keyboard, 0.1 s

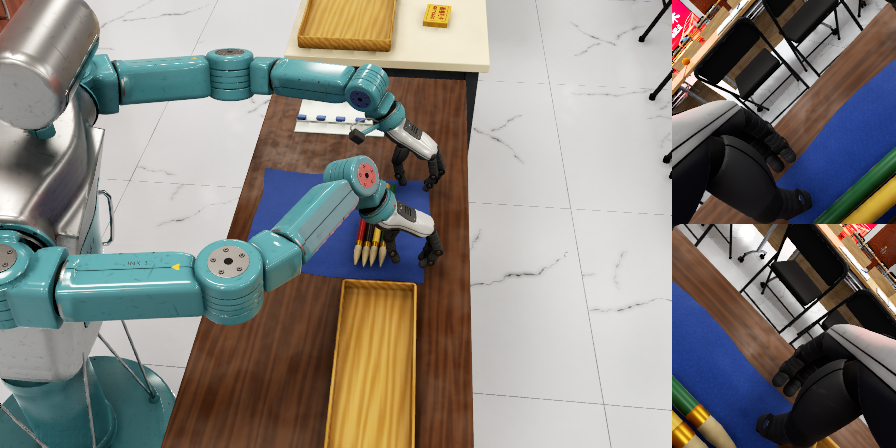R 117 962 930, 0 100 0, 100 0 -3, 31, tips 15 23 124, 21 70 125, 4 70 125. L 143 962 1138, 0 100 0, -97 0 23, 32, tips 15 -23 125, 21 -70 126, 4 -71 125. Base. Camera 991, -1 69 73, 100 2 0

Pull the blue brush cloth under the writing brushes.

R> f4 L> f4
